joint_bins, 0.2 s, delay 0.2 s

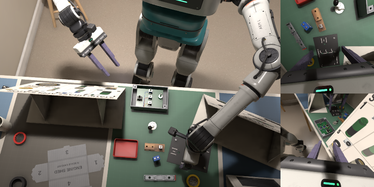R joints 69 85 -81 132 -78 42 -31, 378 -178 125, 26 64 -72, 93 -38 0, 50. L joints 99 22 -126 60 -65 68 -58, 594 215 39, 0 0 -100, -100 -4 0, 124. Torso joints 393. Base. Camera 785 84 1023, -35 -12 -93, -31 95 0

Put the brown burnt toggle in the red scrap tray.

128 128 128 128 128 128 128 100 136 119 131 142 130 130 158 184 128 128 128 128
